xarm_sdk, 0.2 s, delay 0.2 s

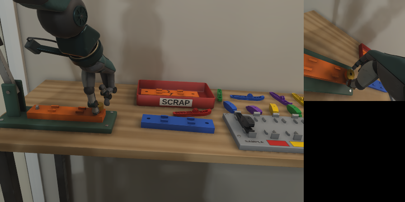R 524 -343 830, -2 -2 -100, 81 -59 0, 22, tips 11 20 124, 15 72 126, 6 43 74. Camera -21 -330 1080, 89 -22 -40, -22 -97 5
arm.set_servo_cartesian([523.9, -343.2, 829.6, -179.8, 1.5, 54.2])
arm.set_gripper_position(195)
arm.move_thumb(11.3, 20.5, 124.1)
arm.move_index(15.3, 71.7, 125.8)
arm.move_middle(6.5, 43.4, 74.4)

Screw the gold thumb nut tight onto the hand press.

arm.set_servo_cartesian([519.6, -335.4, 830.8, -180.3, 11.0, 67.5])
arm.set_gripper_position(175)
arm.move_thumb(15.8, 22.8, 124.4)
arm.move_index(15.3, 71.7, 125.9)
arm.move_middle(6.4, 43.4, 73.7)
